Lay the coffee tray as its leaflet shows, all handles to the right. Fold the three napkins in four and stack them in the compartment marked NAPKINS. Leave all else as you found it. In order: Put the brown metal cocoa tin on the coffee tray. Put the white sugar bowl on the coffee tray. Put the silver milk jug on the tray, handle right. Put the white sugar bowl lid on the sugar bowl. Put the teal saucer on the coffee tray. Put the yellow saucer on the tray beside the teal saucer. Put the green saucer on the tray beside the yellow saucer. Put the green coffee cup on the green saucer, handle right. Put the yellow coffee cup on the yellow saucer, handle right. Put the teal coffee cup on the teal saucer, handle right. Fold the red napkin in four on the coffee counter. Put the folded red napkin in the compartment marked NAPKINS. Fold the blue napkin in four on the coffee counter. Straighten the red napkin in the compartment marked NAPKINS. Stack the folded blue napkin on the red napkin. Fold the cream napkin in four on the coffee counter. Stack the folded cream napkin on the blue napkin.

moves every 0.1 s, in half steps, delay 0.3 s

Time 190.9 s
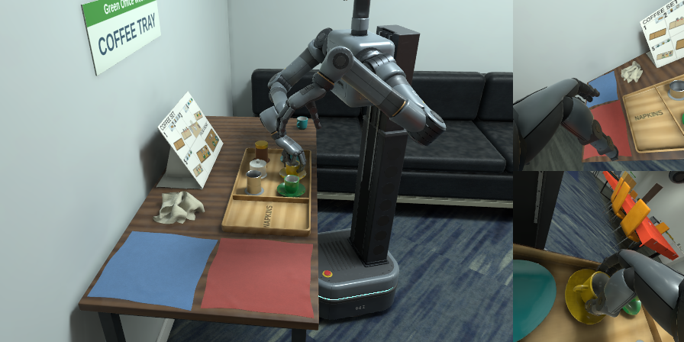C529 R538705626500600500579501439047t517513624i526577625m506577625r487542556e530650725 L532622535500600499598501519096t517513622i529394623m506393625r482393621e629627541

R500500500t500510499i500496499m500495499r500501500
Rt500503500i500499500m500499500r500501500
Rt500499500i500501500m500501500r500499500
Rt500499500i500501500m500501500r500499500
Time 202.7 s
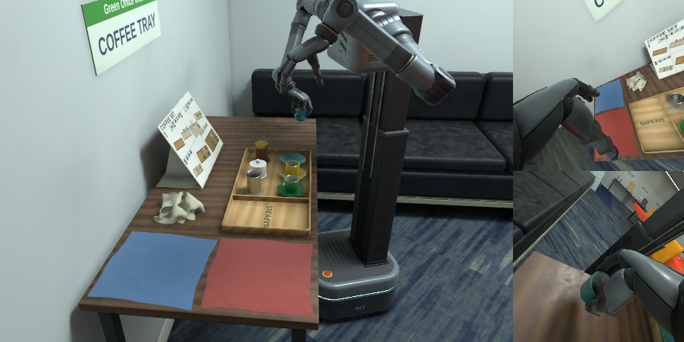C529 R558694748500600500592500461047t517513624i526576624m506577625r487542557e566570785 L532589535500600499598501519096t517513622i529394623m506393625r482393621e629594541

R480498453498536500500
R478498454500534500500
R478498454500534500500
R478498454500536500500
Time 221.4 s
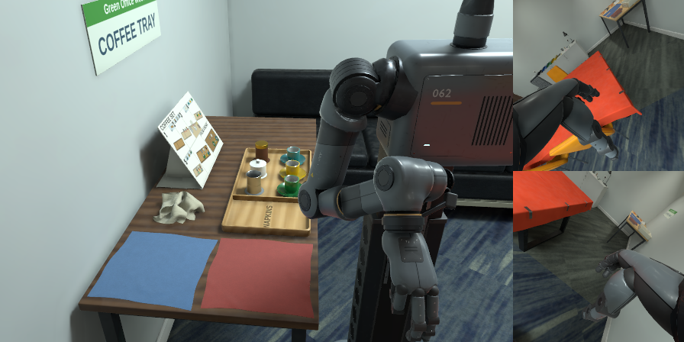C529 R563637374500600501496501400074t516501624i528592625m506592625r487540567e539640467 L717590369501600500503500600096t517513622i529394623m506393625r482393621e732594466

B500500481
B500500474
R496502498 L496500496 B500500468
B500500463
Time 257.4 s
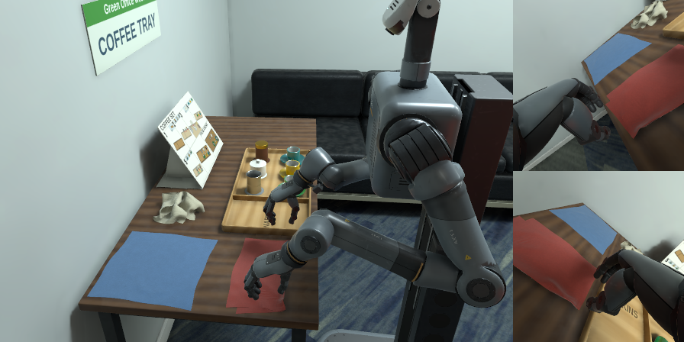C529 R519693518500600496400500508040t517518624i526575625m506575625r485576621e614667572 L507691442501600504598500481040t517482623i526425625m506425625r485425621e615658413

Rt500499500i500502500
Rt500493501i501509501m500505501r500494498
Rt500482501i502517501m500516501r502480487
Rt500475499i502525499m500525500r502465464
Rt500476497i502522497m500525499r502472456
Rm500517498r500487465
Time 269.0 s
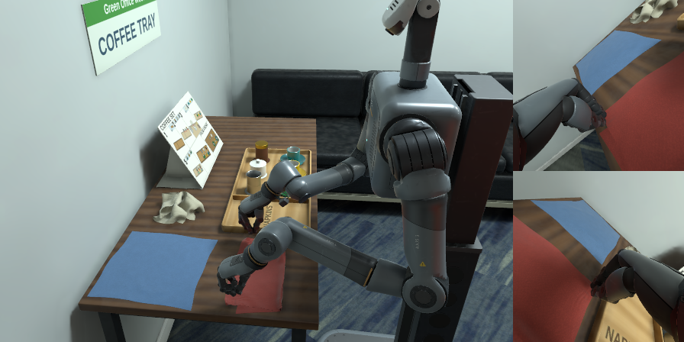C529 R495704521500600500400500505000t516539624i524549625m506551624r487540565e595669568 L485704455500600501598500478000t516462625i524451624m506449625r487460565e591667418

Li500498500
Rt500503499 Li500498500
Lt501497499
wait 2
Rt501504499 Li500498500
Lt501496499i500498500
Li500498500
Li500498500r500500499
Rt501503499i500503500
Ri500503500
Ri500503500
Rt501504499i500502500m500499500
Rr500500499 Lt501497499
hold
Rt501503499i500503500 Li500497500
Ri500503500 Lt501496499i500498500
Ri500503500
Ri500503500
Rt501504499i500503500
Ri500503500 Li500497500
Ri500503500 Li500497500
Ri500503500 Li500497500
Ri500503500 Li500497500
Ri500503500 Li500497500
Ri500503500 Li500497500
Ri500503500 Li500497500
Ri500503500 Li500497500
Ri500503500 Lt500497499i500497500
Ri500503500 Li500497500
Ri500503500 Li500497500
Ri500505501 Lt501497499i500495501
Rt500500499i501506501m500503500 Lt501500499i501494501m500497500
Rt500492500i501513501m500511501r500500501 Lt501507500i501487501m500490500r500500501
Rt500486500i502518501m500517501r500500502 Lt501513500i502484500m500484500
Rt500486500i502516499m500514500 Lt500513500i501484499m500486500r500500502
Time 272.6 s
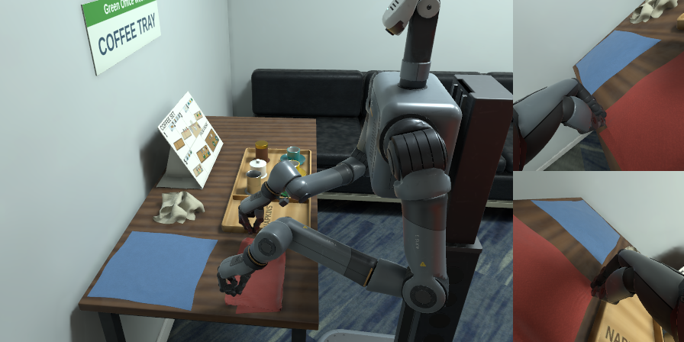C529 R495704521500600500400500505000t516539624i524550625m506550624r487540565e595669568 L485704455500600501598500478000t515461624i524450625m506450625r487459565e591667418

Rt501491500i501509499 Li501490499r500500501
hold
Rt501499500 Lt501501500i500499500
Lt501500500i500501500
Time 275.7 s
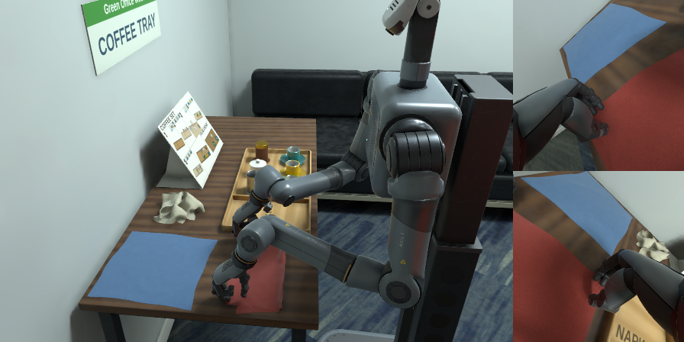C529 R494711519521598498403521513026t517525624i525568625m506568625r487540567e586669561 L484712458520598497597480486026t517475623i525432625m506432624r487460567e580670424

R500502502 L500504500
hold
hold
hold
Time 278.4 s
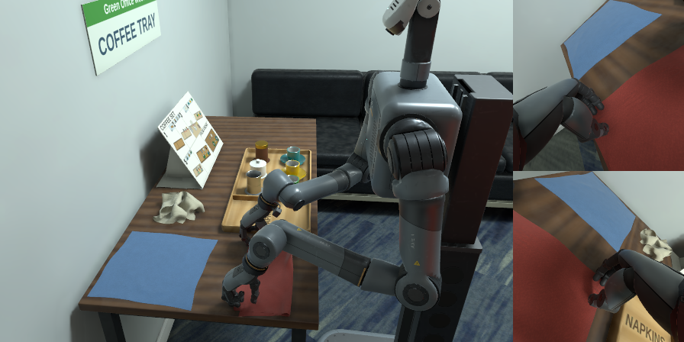C529 R500712515520598498403521513026t517525624i525568625m506568625r487540567e590670560 L491712453520598497597480486027t517475623i525432625m506432624r487460567e588669421

hold
R500492500e493498507 L500490500m500499500
R500480500e490496514 L500478500i500499501
R502468500500496502500e494496513 L496468501500504500500
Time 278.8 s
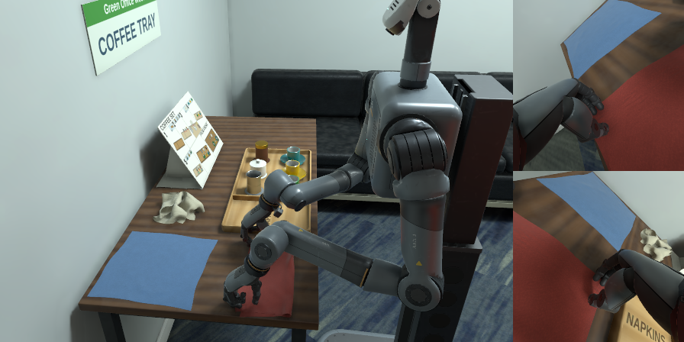C529 R501712514520598498403521513026t517525624i525568625m506568625r487540567e591670560 L492713453520598497597480486026t517475623i525432624m506432624r487460567e589668421

R510464498499490504500 L496464501500508502500
R520468497499482506500 L494464499503516508500i500501500
R528474495499476508500 L492466499506526509500
R531476493498472511500 L492470499506530509500
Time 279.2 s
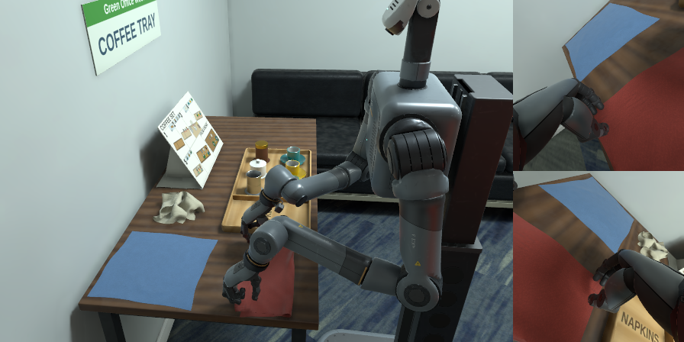C529 R501707514520598498403520511026t517525624i525568625m506568625r487540567e589670562 L491708453520598497597480485027t517475623i526431625m506432624r487460567e588668420

R531476493498470511500 L489470498504528511500
R532476495498470513500 L490470500504528511500
R532478495498472513500 L490470500506528509500
R532480495498472511500 L491472497506528509500
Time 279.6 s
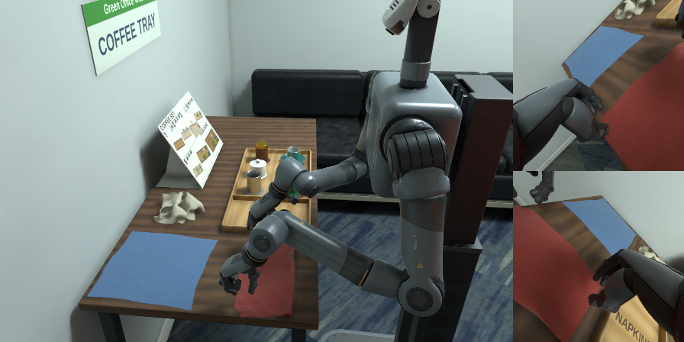C529 R507701513513599500401513492026t517525624i525568625m506568625r487540567e594669568 L489701452512599497593487466027t517475623i525432625m506432624r487460567e587667415

R528480495497474509500 L491474497506526509500
R522484496497480507500 L492480499503520508500
R516490497499486504500 L494486499503514506500
R508494499500492502500 L498492500503508504500
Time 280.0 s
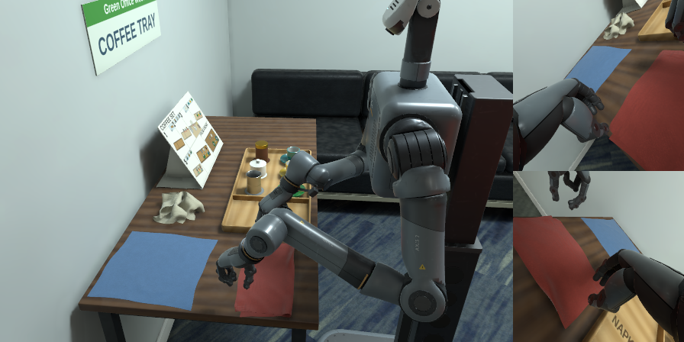C529 R514696512504600501404504471026t517525624i525568625m506568625r487540567e600667576 L487694452504600498584496446027t517475623i525432625m506432624r487460567e586664409

hold
R500500500
hold
hold
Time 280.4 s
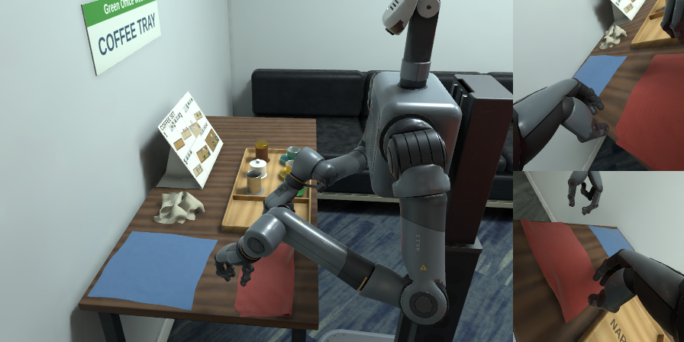C529 R516694511500600500408500462026t517525624i525568625m506568625r487540567e603665580 L486691452500600500579500439027t517475623i525432625m506432624r487460567e584663406

Lt500504501i500494501m500498501r500500501
Lt500515502i502483502m500488502r500501513
Lt500528501i503470500m500475502r500492537
Lt500529499i503471498m500469500r497456552
Lt500523496i502482497m500477499r495439540
Li501491498m500485498r496449516
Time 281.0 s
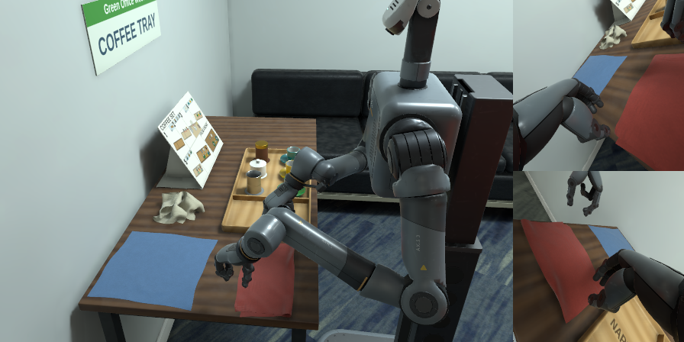C529 R516694511501600500408501462026t517525624i525568625m506568625r487540567e603665580 L486691452500600500579500439046t517484625i527420627m506424626r487461575e584663406

hold
Lr499487497
hold
hold
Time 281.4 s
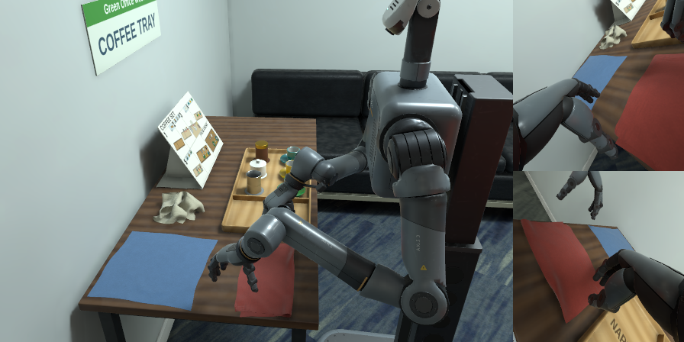C529 R516694511501600500408501462026t517525624i525568625m506568625r487540567e603665580 L486691452500600500579500439096t517511622i529395624m506395625r483402623e584663406

hold
Ri500501500
Rt500495501i501508502m500504501r500499502
Rt500482502i502518502m500515502r500500518
Rt500470500i503529500m500522502r499516543
Rt501470497i503528497m500532499r497547551
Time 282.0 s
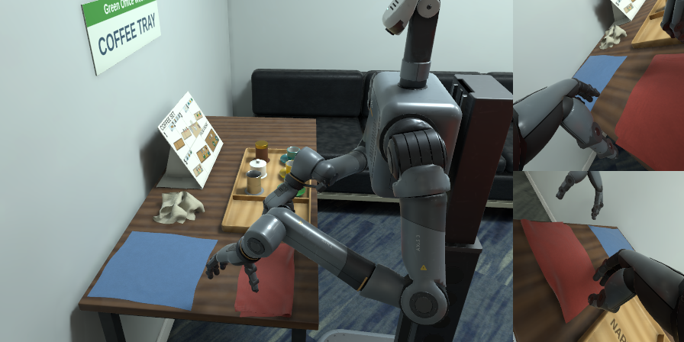C529 R516694511501600500408501462027t517525624i525568625m506568625r487540567e603665580 L486691452500600500579500439096t516512621i529394623m506393625r482393621e584663406

Rt500479496i502517497m500526498r495559534
Ri501509498r496545511
Rt500495499r498522499
Rr499512498
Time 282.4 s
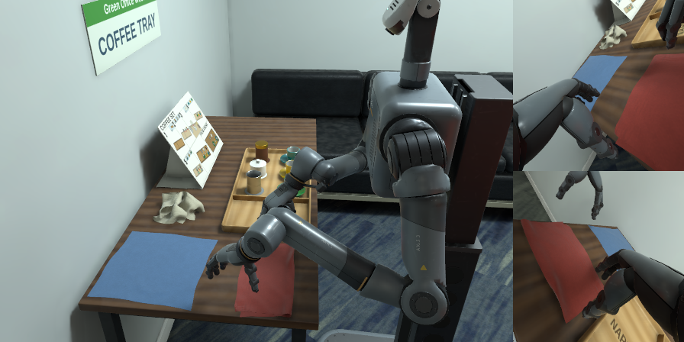C529 R516694511501600500408501462080t517498624i528597626m506591627r486555611e603665580 L486691452500600500579500439096t516512621i529394623m506393625r482393621e584663406

hold
hold
hold
R503502493500494500500t500505502i499495501m500494500r500495500 L503502506500506498500t500487502i499509501m500505500r501506500
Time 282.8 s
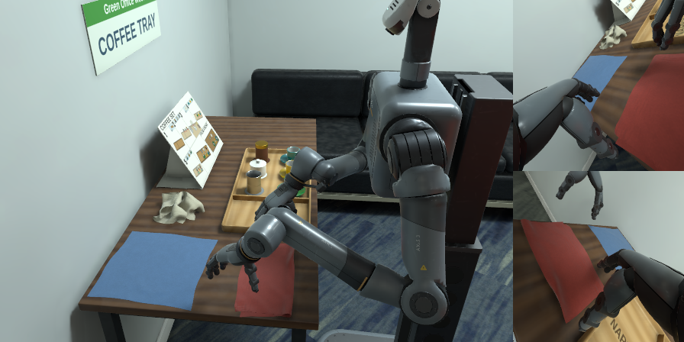C529 R516694511501600500408501462096t517487622i529605624m506607625r482602622e603665580 L486691452500600500579500439096t516512621i529394623m506393625r482393621e584663406

R504502487498488500500t500511502i499489501m500489500r501489500 L506504513500514498500t500481502i499515501m500511500r501512500
R503504481498480500500i499490500m500488500r501489500 L508506521500520500500t500482502i499514501m500511500r501513500
R504504477500476500500t500511501i499493499m500488500r501489500 L510506525500524500500t500487500i499512500m500511500r501513500
R505506473500472500500t500511500i499493499m500488500r501489500 L511508529500528498500t500490500i499512500m500511500r501513500
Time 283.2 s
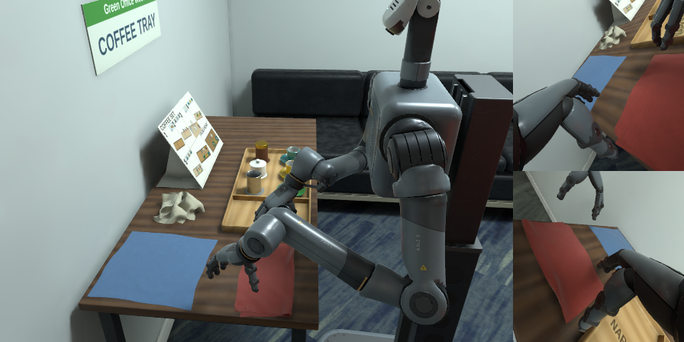C529 R517694510501600500408501460096t517488622i529603625m506606625r482605621e603665580 L486692453501600500578499437096t517510622i529397624m506394625r482394621e584663406

R505506471498470498500t500510500i499490500m500488500r501489500 L513508530502530498500t500495500i499510500m500512500r501512500
R505504471498470498500t500509500i499489500m500489500r501489500 L513508530502530500500t500496500i500504500m500512500r500505500
R505504471500472500500t500509500i500496500m500495500r500495500 L511508529502528500500m500499500r500504500
R507506470500472500500t500502500i500496500m500497500r500496500 L513508530502528498500t501492499i500503499m500498499r500503500
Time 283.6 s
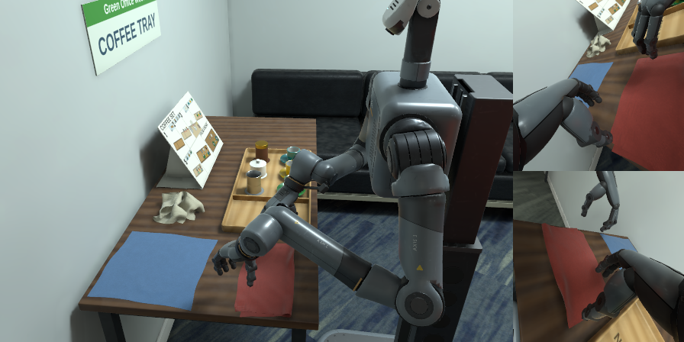C529 R518695505501600500417500445071t517502624i528590625m506590625r484590621e599664582 L488693458501600499566499424061t517490624i527415625m506409625r484412621e581662404

R507506470498470498500t500502500 L513508530500530498500t500502500i500501500m500501500
R505506471498470498500t500499500i500499500 L511508531500530500500t500499500i500502500m500505500
R505506471498470498500t500504499i500498499m500498499 L513508530502530498500t500502500i500499500m500502500
R505506471498470498500t500501500i500499500m500499500 L513508530502530498500i500501500
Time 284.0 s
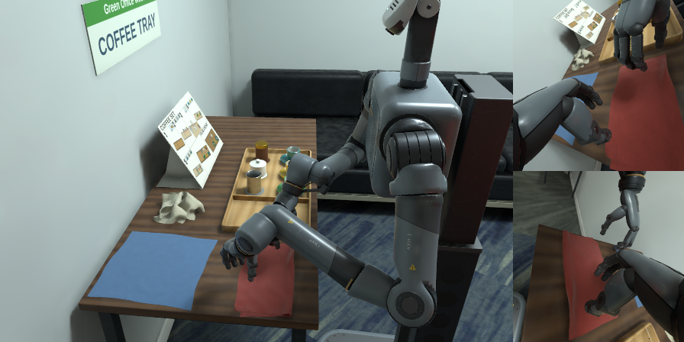C529 R519697499501600500431501428052t517512624i527581625m506581625r484581621e592663584 L491695465502600500547499412051t517485623i527420625m506415625r484419621e576661402

R505504471500472500500t500501500i500499500 L511508529502530500500t500501500i500499500m500502500
R507504472500472500500t500501500i500501500 L513508528502528500500
R506506475498470498500t500501500 L513508528500528498500
R504506475498470498500 L511510527500530498500
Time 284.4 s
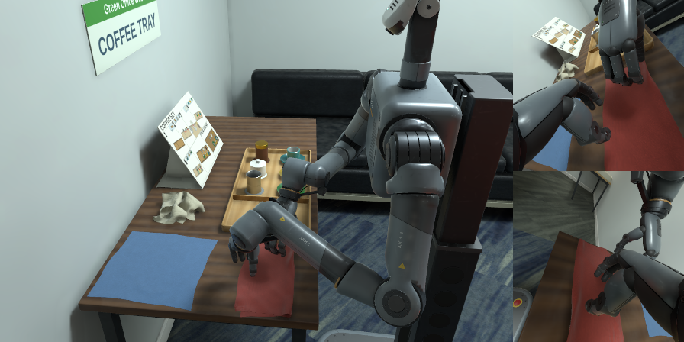C529 R520698492503600499450500414048t517514624i526578624m506579624r485579621e584661584 L494697471503600500525499403049t517485623i526421625m506418625r485421621e570660402

R504508477498472498500 L508510525502530498500
R504512479498474500500 L510514523502526498500
R504516479500476500500 L510518523500522500500e483506517
R505526481500486500500 L508526521500514500500
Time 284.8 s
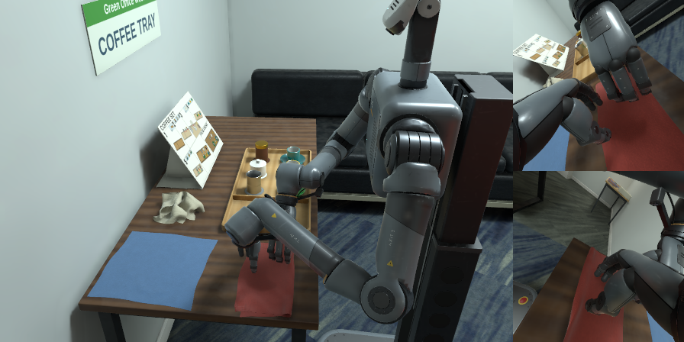C529 R521699486503600499470500405048t517514624i526579625m506579625r485579621e575659583 L496699478504600499503499400048t517485623i526421625m506421625r485421621e564659404

R504536485 L507538517
R503536493 L504536511
R502528498 L503526506
R500514500 L500512502
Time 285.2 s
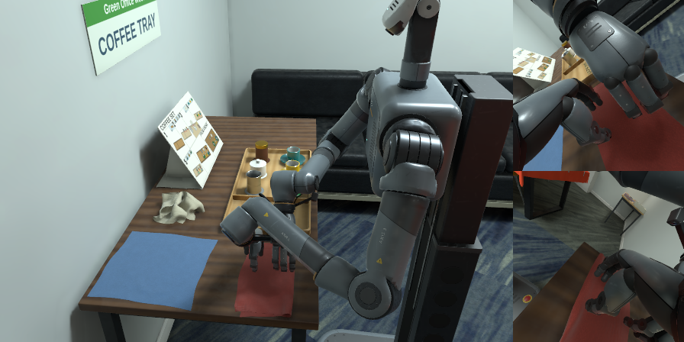C529 R522703482504600499486500401048t517514624i526579625m506579625r485579621e570658581 L498704483505600499486499401048t517486623i527421625m506421625r485421621e559660407

L500504500
hold
hold
L500500500
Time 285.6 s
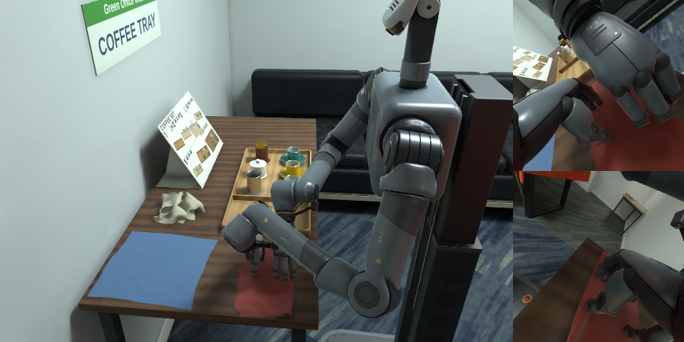C529 R523709481504600499486500401048t517514624i526579625m506579625r485579621e571659579 L499709484505600499486499401048t517486623i527421625m506421625r485421621e560661408

R500502500 L500502500
R500506500 L500506500
R502506500 L500506500
R502506500 L500506500
R500506500 L500506500
R500506500 L502508500
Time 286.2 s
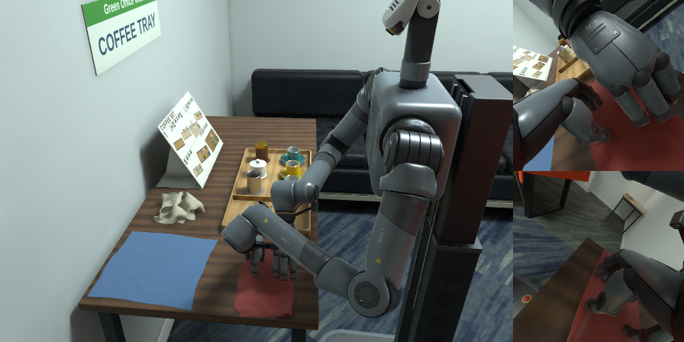C529 R522710481504600499486500401048t517514624i526579625m506579625r485579621e571659579 L499710484505600499486499401048t517486623i527421625m506421625r485421621e560661408

R500506502 L502508500
R500506502 L500506500
R500506500 L500506500
R500506500 L500506500
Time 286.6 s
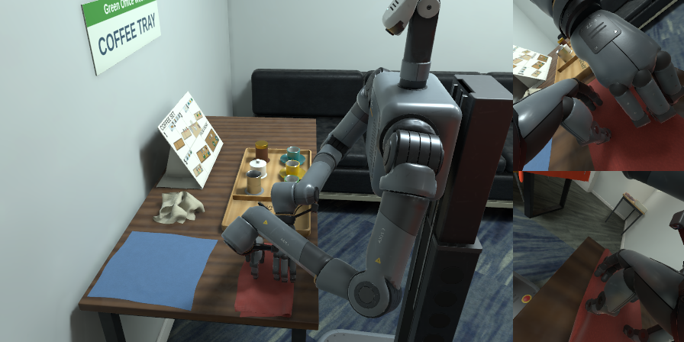C529 R523711481504600499486500401048t517514624i526579625m506579625r485579621e571660579 L499712484505600499486499401048t517486623i527421625m506421625r485421621e560661409

R502504500 L500506500
R502504500 L500506500
R500506500 L502508500
R500506500
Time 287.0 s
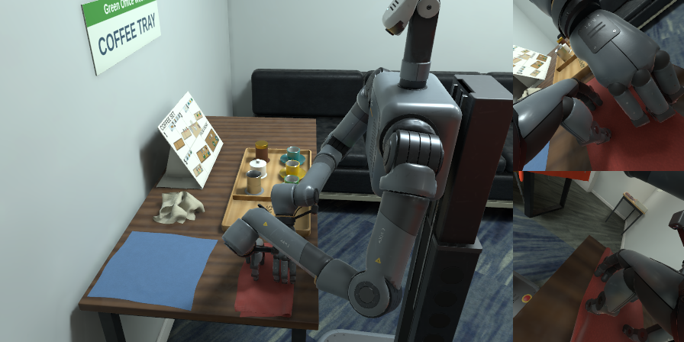C529 R523713481504600499486500401048t517514624i526579625m506579625r485579621e571660579 L499713484505600499486499401048t517486623i527421625m506421625r485421621e560661409

R500506500
Rm500501500
hold
hold
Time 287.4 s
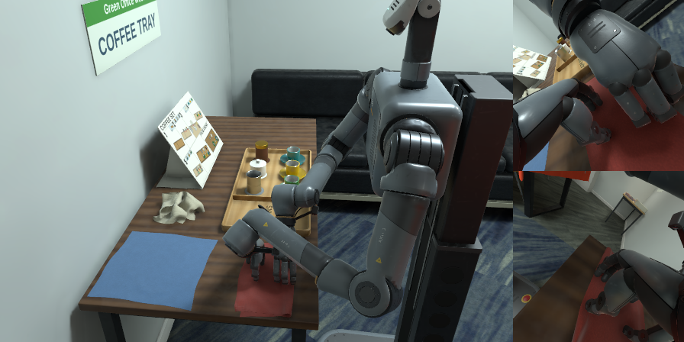C529 R523713481503600499486499401049t517514624i526579625m506578625r485579621e571660579 L499714484504600499486500401048t517486623i527421625m506422624r485421621e560661409

Rt500505500i500495500m500496500r500495500 Lt500495500i500505500m500504501r500505500
hold
Ri500495500m500495500r500495500 Li500505500r500505500
Rt500505500i500495500m500496500r501494500 Lt500496500i500505500m500505500r500505500
Rt500505500i500495500m500496500r501494500 L499508496t500496500i500505500r500505500
Ri500496500m500496500r501494500 Lt500496500i500505500m500505500r500505500
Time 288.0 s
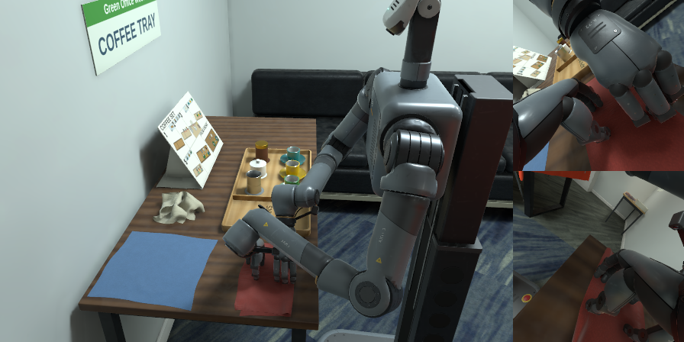C529 R523713481503600499486500401043t517515624i526575625m506575624r485575621e571660579 L499714485504600499486500401041t517482623i526425625m506424624r485425621e560661409

Rt500506499i500496500m500496500r501494500 Lt500496500i500505500m500504500r500505500
Ri500496500m500496500r501494500 Lt500496500i500505500m500504501r500505500
Rt500506500i500496500m500496500r501494500 Lt500495500i500505500m500504501r500505500
Rt500505500i500495500m500496500r501494500 Lt500495500i500505500m500504501r500505500
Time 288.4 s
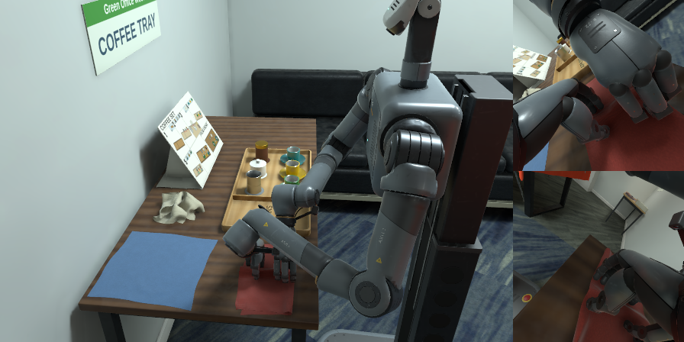C529 R523713481503600500486500401036t517517624i526570625m506571624r486568621e571660579 L499714484504600499486500401033t517480624i526431625m506429624r485431621e560661409

Rt500505500i500495500m500496500r501494500 L500506498t500495500i500505500m500504500r500505500
Rt500506500i500495500m500496500r501494499 Lt500495500i500505500m500504500r500505500
R498508500t500506500i500495500m500496500r501494499 Lt500494500i500505500m500504501r500505500
Rt500506500i500495500m500496500r501494500 Lt500494500i500505500m500504501r500505500
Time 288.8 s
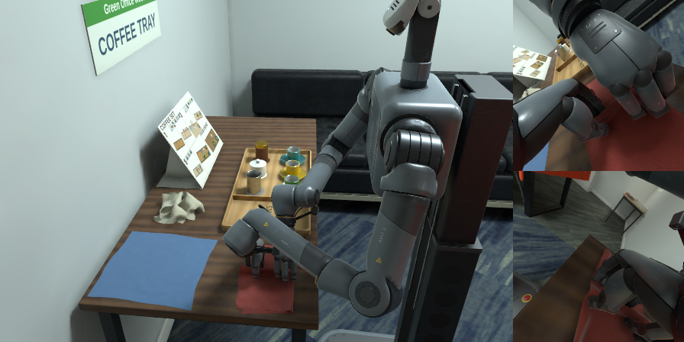C529 R523713481503600499486500401026t517522624i525564625m506566624r486560621e571660579 L499714484504600499486500401024t517476624i525437625m506434624r486437621e560661409

R500506502t500507500i500495500m500496500 L500508500t500494500i499505500m500504501r500505500
Rt500507500i500495500m500496500r500495500 Lt500494500i499506500m500505500r500505500
Rt501507500i499494500m500496501r500495500 Lt500493500i499506500m500505500r500505500
Rt501503499i499493499m500495500 Lt500492499i499506499m500505500r500505500
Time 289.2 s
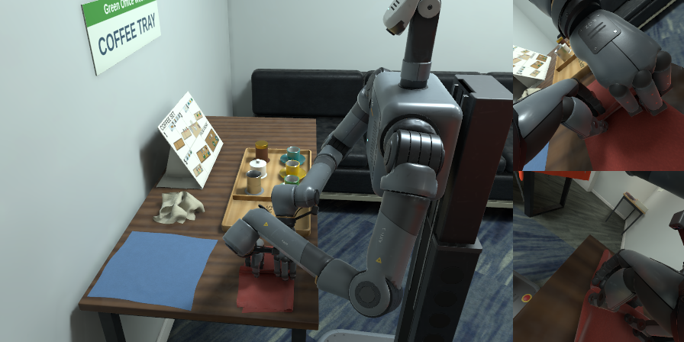C529 R523713481503600499486500401017t516527624i525558625m506561624r487553621e571660579 L499714484504600499486500401013t517470624i524443625m506440624r487443621e560661409

Rt501502499i499492499m500495500 L500506498t500498499i499506498m500505500r500505500
R498508500500500498500i500495499m500494500 Lm500505500r500504500
Ri500497499m500495500 Li500502500m500505500
R500506502m500495500 Lm500505500
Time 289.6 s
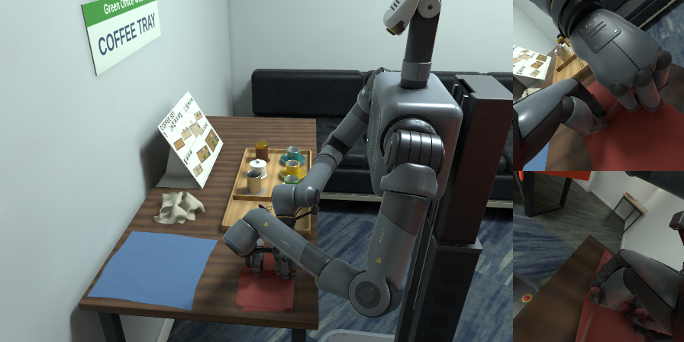C529 R523713481503600499486500401010t516529624i524555626m506556625r487548622e571660579 L499713484504600499486499401005t516467625i524448625m506445625r487449621e560661409

Rt501506499i500495498m500499499 L499508496t501493498i500502499m500500499
Rt501511498i499492498m500499499 Lt501489497i500505498m500500499
Rt502515497i499490497m500498499 Lt501486497i499507498m500501499
Rm500498499
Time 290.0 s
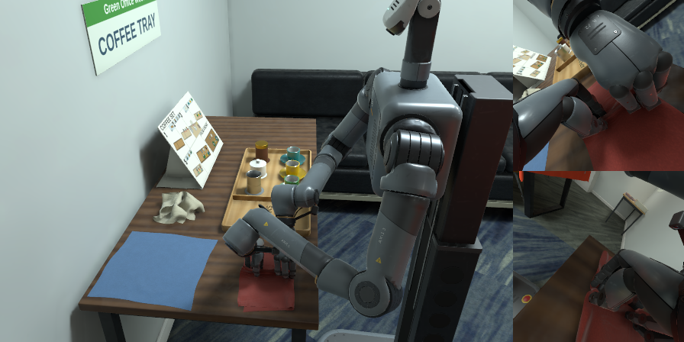C529 R523713481504600499486499401008t516527624i524554626m506550625r487548621e571660579 L499713484504600499486500401003t516469624i524449625m506450625r487452621e560661409

R498508502i499490497m500497499
Rt503511497i499491497m500497499 Lm500503499
Lt502488496
Rt503511497m500497499 Li499508497
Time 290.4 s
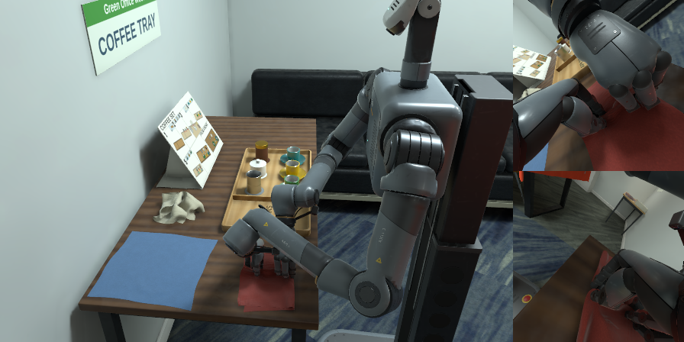C529 R523713481504600499486500401000t515533623i524550625m506550624r487548622e571660579 L499714484504600499486500401000t516466624i524449625m506448624r487452621e560661409

R500506502
L498506498
hold
R500508502
L498508498
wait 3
L498506498
hold
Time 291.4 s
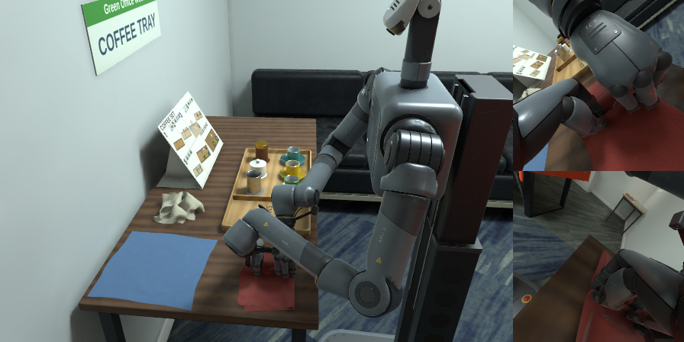C529 R523713481503600499486499401000t515533623i524550625m506549624r487548622e571660579 L499714484505600499486500401000t516466624i524449625m506449624r487452621e560661409

hold
R500506502
hold
L498508498
R500508502
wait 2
R498496502 L497496496
R498484502 L497482496
R500472502 L498472498
R500466502 L500466500
R500466500 L500466500
R500466500 L498466500
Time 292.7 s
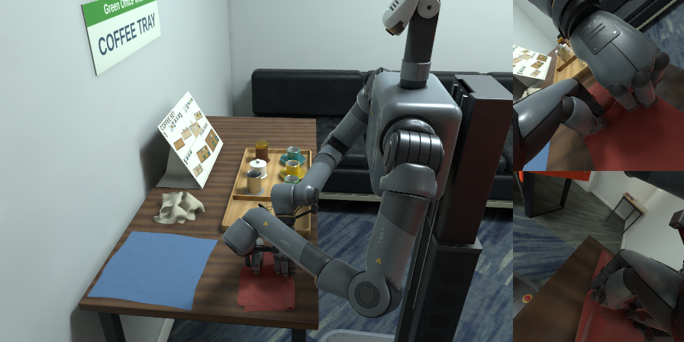C529 R523712481504600499486500401000t515533623i524549625m506550625r487548622e571660579 L499712484505600499486499401000t516465624i524449625m506449625r487452621e560661408

R500468500 L498466500
R500468502502500498500 L498466500
R500470502 L500470498
R500476500 L500476498
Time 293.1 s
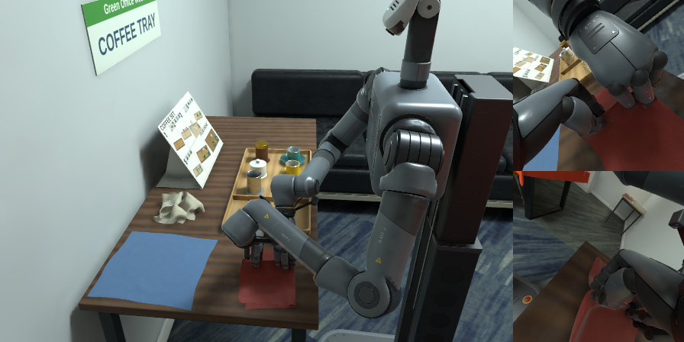C529 R523704481504600499486500401000t515533623i524549625m506550625r487548622e570658580 L499704484505600499486499401000t516465624i524449625m506449625r487452621e559660407

R500488500 L500486500
hold
L498500500502498500500
hold
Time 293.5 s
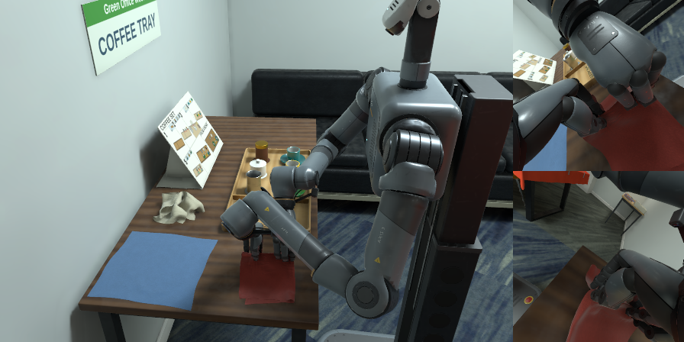C529 R523698481505600500486500401000t515533623i524549625m506550625r487548622e568657581 L499698484505600499486500401000t516465624i524449625m506449625r487452621e558659406

R502500500 L500500500500500500500
hold
hold
R500490500 L500490500
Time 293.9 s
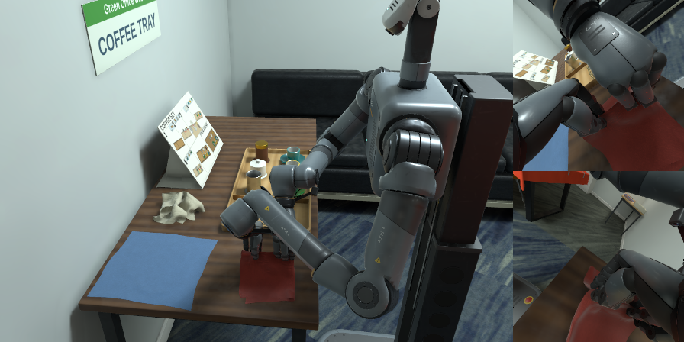C529 R522697481505600500486500401000t515533623i524549625m506550625r487548622e567657581 L498697484505600500487500401000t517465624i524449625m506449625r487452621e558659406

R500476500 L500478500
R502466500 L500466500
R502458500 L502458502
R500452500 L502452502
R500446500 L500446502e486496502
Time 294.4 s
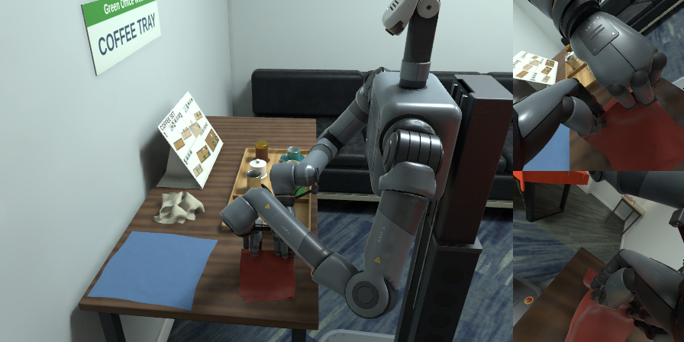C529 R522695481505600500486501401000t515533623i524549625m506550625r487548622e567657581 L498695484505600499487500401000t517465624i524449625m506449625r487452621e557659406

R500442502 L500444502498502500500e485496505
R501444504500498500500 L501444504
R502446510 L502446512
R503448520498500500500 L503450520
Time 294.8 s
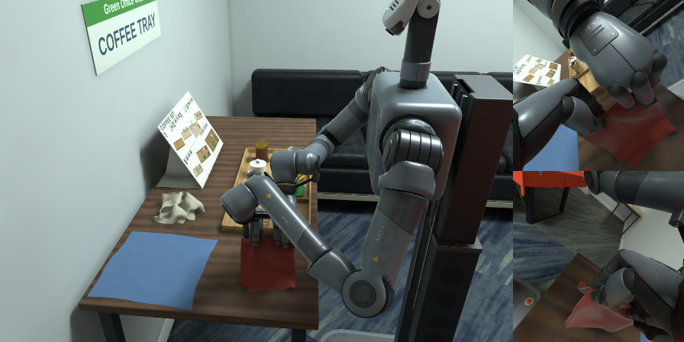C529 R523684481505600500486500401000t515533623i524549625m506550625r487548622e564655581 L499684484504600500487500401000t516465624i524449625m506449625r487452621e555657405

R501456532 L503456532
R501466542 L504464544
R503478550 L505476552
R503488554 L503488554
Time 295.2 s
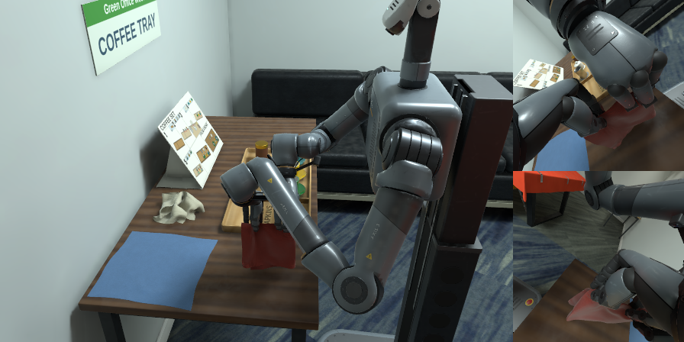C529 R523672484504600499487500401000t515533623i524549625m506550625r487548622e561652583 L499672487504600499486500401000t516465624i524449625m506449625r487452621e550656407

R502494557e532492535 L504494556
R502498557 L504498556
R504502556 L504500556
R504500556 L502500557500500502500
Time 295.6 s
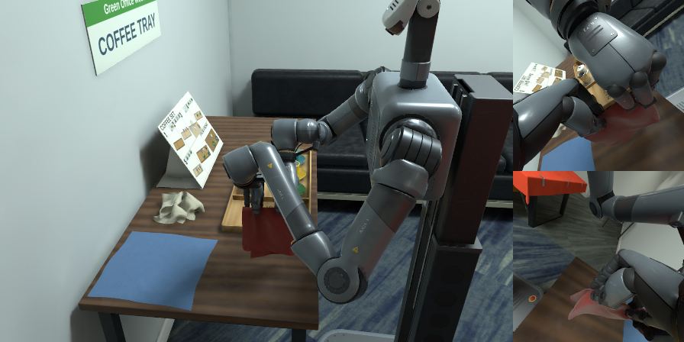C529 R523667494504600499487499401000t515533623i524549625m506550625r487548622e565649591 L500667498505600499486499401000t516465624i524449625m506448625r487452621e543655413

R502500557 L504500556
R502500557 L504500556
R502500557 L504500556e485500545
R504500556 L504500556
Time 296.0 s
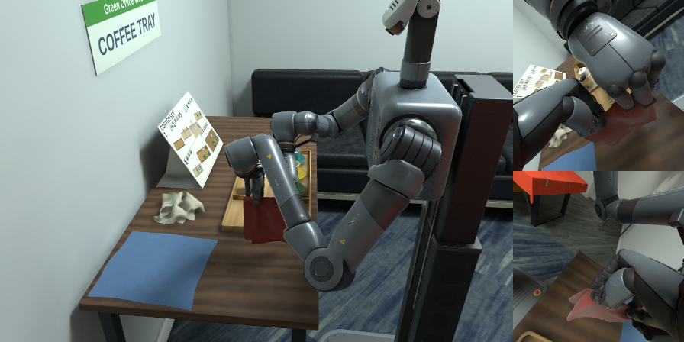C529 R524666507504600499487499401000t515533623i524549625m506550625r487548621e573646599 L500667510504600499486499401000t516465624i524449625m506448625r487452621e538655421

R504502556 L504500556
R502502557 L504500556
R502500557 L504500556
R502500557e537484516 L502498557
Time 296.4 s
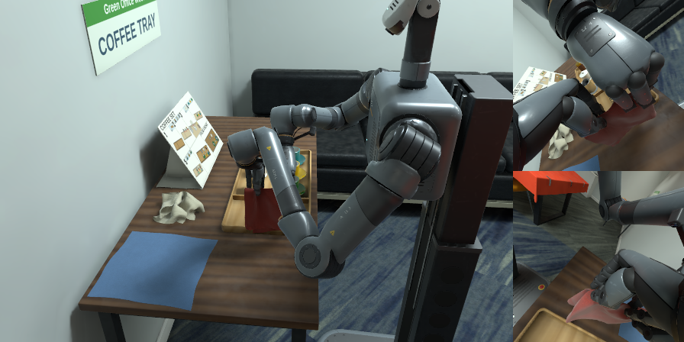C529 R524666519504600499487499401000t515533623i524549625m506550625r487548621e582642606 L501667523504600499486499401000t516465624i524449625m506448625r487452621e534655431

R502500557e537486514 L502500557
R504500558 L504500556e479482534
R504500556 L506500556e472474527
R502500557 L504500556e468466526
